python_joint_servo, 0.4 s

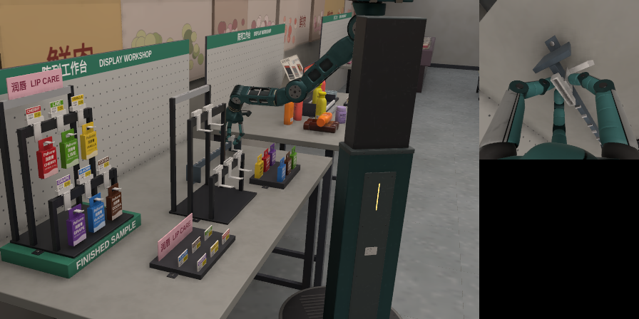R joints -54 37 51 -37 -60 -111, 460 418 64, 7 11 -99, -100 4 -7, 18, tips 0 -14 150, 22 13 153, -11 6 149. Torso joints 803. Base. Camera -1676 795 700, 93 -19 -32, -19 -98 3
arm.servo_j([-0.934, 0.642, 0.883, -0.648, -1.053, -1.943])
arm.gripper.move(0.018)
arm.move_thumb(0.000, -0.014, 0.150)
arm.move_index(0.022, 0.013, 0.153)
arm.move_middle(-0.011, 0.006, 0.149)
torso.move(0.803)
base.move(0.000, 0.000, 0.000)

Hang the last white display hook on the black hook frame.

arm.servo_j([-0.934, 0.639, 0.905, -0.643, -1.061, -1.952])
arm.gripper.move(0.000)
arm.move_thumb(0.000, -0.006, 0.145)
arm.move_index(0.000, 0.000, 0.142)
arm.move_middle(0.001, 0.000, 0.142)
